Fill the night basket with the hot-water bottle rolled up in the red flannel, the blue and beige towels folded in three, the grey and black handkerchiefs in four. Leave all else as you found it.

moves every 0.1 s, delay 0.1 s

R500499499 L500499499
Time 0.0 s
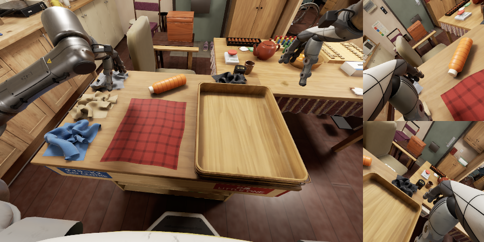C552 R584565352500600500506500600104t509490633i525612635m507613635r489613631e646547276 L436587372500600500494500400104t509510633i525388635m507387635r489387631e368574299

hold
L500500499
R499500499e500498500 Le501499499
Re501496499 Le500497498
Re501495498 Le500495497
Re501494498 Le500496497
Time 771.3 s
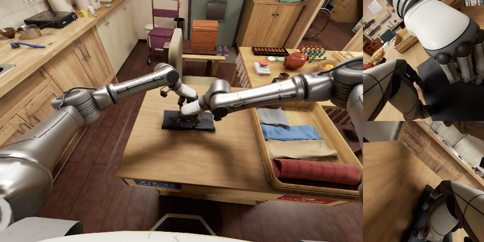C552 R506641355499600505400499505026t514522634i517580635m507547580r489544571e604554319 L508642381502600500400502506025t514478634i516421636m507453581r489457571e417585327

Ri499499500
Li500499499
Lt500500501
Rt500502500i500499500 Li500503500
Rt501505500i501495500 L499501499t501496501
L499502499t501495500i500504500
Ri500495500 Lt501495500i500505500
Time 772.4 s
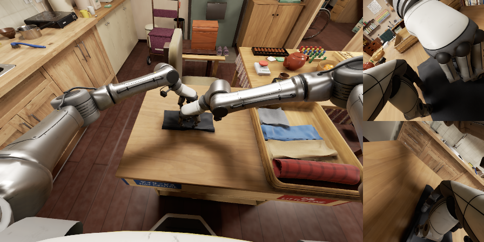C552 R507641355499600505400499505018t514525634i517572635m507547580r489544571e604553320 L508641381502600500400502506018t514475635i517429635m507453580r489457571e417585327

Rt501505500i500495500 Lt501492499i500505500
Rt501505500i500495500 Li500505500
Rt501506500i500495500 Lt501494500i501505500
R500501498t501506500i501495500 Lt501495500i501506500
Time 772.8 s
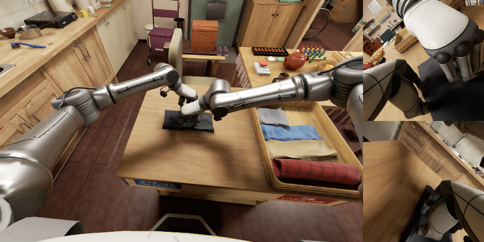C552 R507641355499600505400499505012t515528635i517566636m507547580r489544571e604553320 L508641381502600500400502506011t515471634i517435636m507453580r489457571e417585327

Rt501506500i501495500 Lt501494500i501506500
R499502499t501506500i501494500 Lt501493500i500506500
Rt501507500i500494500 Lt502492499i501508499
Rt501507500i500494500 L500502499t501492499i501508498
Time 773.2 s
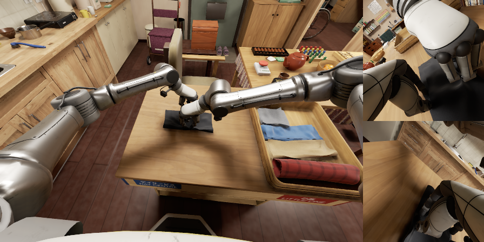C552 R506641355499600505400499505004t516533635i518560636m507547580r489544571e604553320 L508641381502600500400502506004t516467635i517441636m507453580r489457571e417585327

Rt501508499i501493499 Lt501492499i501506498
Rt500503499i501493498 Lt501493500
Rt502518494i503484494m500500499r500500498 L500502499t501494500i500501500
Rt503530488i505473487m500500497r500500497 Lt501492499
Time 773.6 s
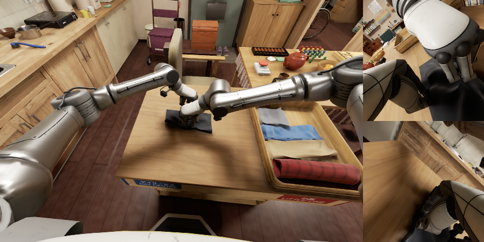C552 R506641355499600505400499505000t516537635i518554635m507547580r489544571e604553320 L508641381502600500400502506000t516462635i518447635m507453580r489457571e417585327

Rt505539481i507466479m500500496r500500497 Lt501491499
Rt505538481i507465479r500500497 Lt501491499
R501503499t505539481i507465478m500500497r500500497 Lt502490499
Rt505538481m500500497r500500497 Lt502487496i502509497m500500499
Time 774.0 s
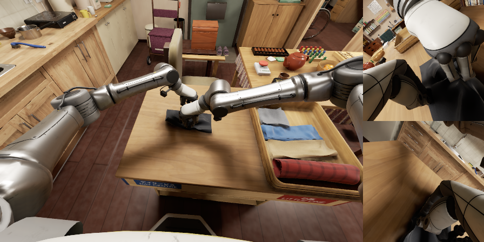C552 R506641355499600505400499505000t517542634i519550634m507547576r489544567e604554320 L508641381502600500400502506000t517459636i518446635m507453580r489457571e417585327

Rt505538481i507466478m500500497r500500497 L500502498t503473489i504523489m500500497r500500497
Rt505538481m500500497r500501497 Lt505461480i507535479m500500496
Rt505538481m500500497r500501497 Lt506458478i508538476m500500496r500500497
Rt505538481m500500497r500501497 Lt505459478i507537477m500500497r500500497
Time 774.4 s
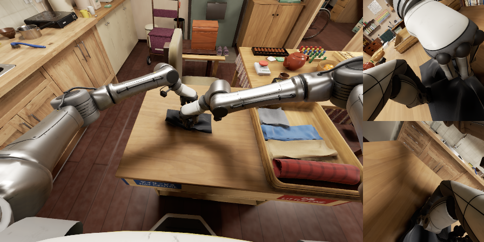C552 R506641355499600505400499505000t517542634i519551634m507547572r489544563e604554320 L508641381502600500400502506000t517457636i519448635m507453577r489457569e417585327

Rt505538481m500501497r500501498 Lt506459478m500500497r500500497
Rt505538481r500501499 Lt506459478m500500497r500500497
R500503499t505538481m500501498r500502499 Lt506459478m500500497r500499497
Rt505538481m500501499 Lt506459478m500500497r500499497
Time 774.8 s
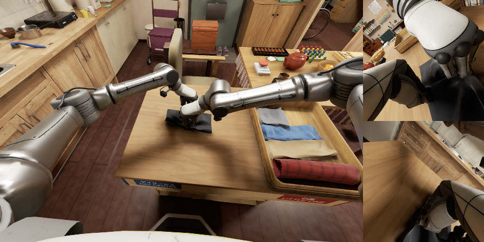C552 R506641355499600505400499505000t517542634i519551634m507548569r489546561e604554320 L508641381502600500400502506000t517456635i519447635m507453573r489457565e417585327

Rt505538481 Lt506459478m500500497r500499497
Rt505538481 Lt506459478m500500497
Rt505538481 Lt506459478m500499498r500499498
Rt505538481 Lt506459478m500499498r500499499
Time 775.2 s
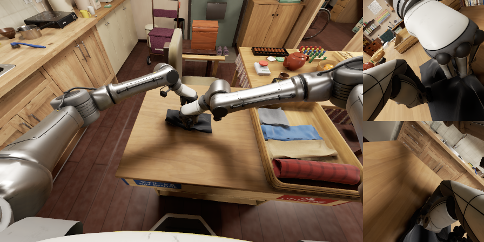C552 R506641355499600505400499505000t517542634i519551634m507549568r489547560e604554320 L508641381502600500400502506000t517456635i519447635m507452569r489455561e417585327

Rt505538481 Lt506459478r500498499
Rt505538481 Lt506459478
R501503499t505538480 Lt506459478
Rt505538480 Lt506459478
Rt505538481 Lt506459478
Rt505538481 Lt506459478
Rt505538481 Lt506459478
Rt505538480 Lt506459478
Rt505538480 Lt506459478
Rt505538480 Lt506459478
Rt505538480 Lt506459478
Rt505538480 Lt506459478
Rt505538480 Lt506459478
Rt505538480 Lt506459478
Rt505538480 Lt506459478
Rt505538480 Lt506459478
Rt505538480 Lt506459478
Rt505538480 Lt506459478
Rt505538480 Lt506459478
Rt505538480 Lt506459478
Rt505538480 Lt506459478
Rt505538480 Lt506459478
Rt505538480 Lt506459478
Rt505538480 Lt506459478
Rt505538480 Lt506459478
Rt505538480 Lt506459478
Rt505538480 Lt506459478
Rt505538480 Lt506459478
Rt505538480 Lt506459478
Rt505538480 Lt506459478
Rt505538480 Lt506459478
Rt505538480 Lt506459478
Rt505538480 Lt506459478
Rt505538480 Lt506459478
Rt505538480 Lt506459478
Rt505538480 Lt506459478
Rt505538480 Lt506459478
Rt505538480 Lt506459478
Rt505538480 Lt506459478
Rt505538480 Lt506459478
Rt505538480 Lt506459478
Rt505538480 Lt506459478
Rt505538480 Lt506459478
Rt505538480 Lt506459478
Rt505538480 Lt506459478
Rt505538480 Lt506459478
Rt505538480 Lt506459478
Rt505538480 Lt506459478
Rt505538480 Lt506459478
R500501499t505538480 L500500499t506459478
R500499499t505538480 L500498499t506459478
R500496499t505538480 L500496499t506459478
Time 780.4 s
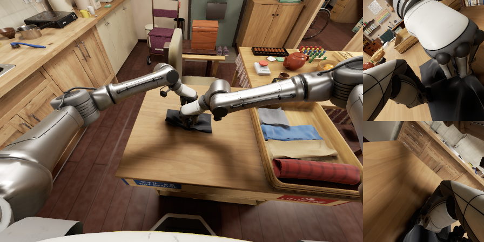C552 R506641355499600505400499505000t517542634i519551634m507549568r489547560e604553319 L508641381502600500400502506000t517456635i519447635m507452568r489453560e417585327

R500493498t505538480 L500492499500499500500t506459478
R500490498t505538480 L500489499t506459478
R500487498t505538480 L500487499t506459478
R500486498501501500500t505538480 L500487499t506459478
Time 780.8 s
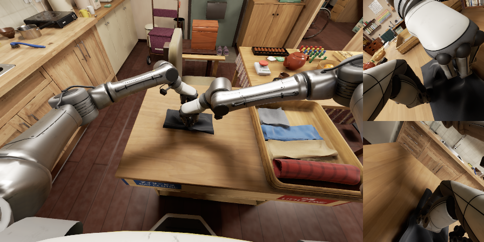C552 R506637355499600505400498505000t517542634i519551634m507549568r489547560e605551319 L508637381502600500400502505000t517456635i519447635m507452568r489453560e416583327

R500488499t505538480 L500488499500500501500t500498499i499497501m500501504r500502503
R500490499t505538480 L501489499t500499499m500501507r500503506
R499491499501500499500t502523491i503482491 L500490499i500497501m500501508r500502507
R499492498t502523491m500500502r500499502 L500492499t501492497i501505498m500500503r500500503
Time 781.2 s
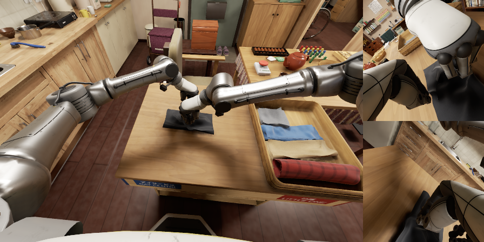C552 R506633355499600507400499506000t517542634i519552635m507549568r489547560e606548318 L508633381501600500400501505000t517458635i518444636m507453574r489456566e416581328

R499494498t506528487i505476487m500500501r500499501 L500494499500500501500t501494498i501504499
R500496499500500499500t505526488i504477488m500501497r499501498 L500496498t502491497i502508497m500500497r500499497
R500498499t503517493i502486493m500501497r500501497 Lt501495498i501504498m500500497
Rt502507497i502495498m500501497 Lm500500499r500500499
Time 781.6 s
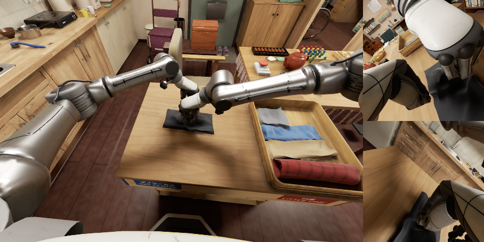C552 R506631355500600507400500506000t517543634i521553635m507549566r489547559e606547318 L508631380500600500400500506000t517456634i519444636m507453573r489455564e416580329

Rt500501499i498500500m500500499 Lt501496498
Ri495501500m500499503r500499502 Li500504499
Rt500499499i499501500m500498504r500499503 Lt500499499i500501500m500500501r500500501
Rt499491500i499512502m500499506r500497506 Lt499509501i499491502m500500503r500501503
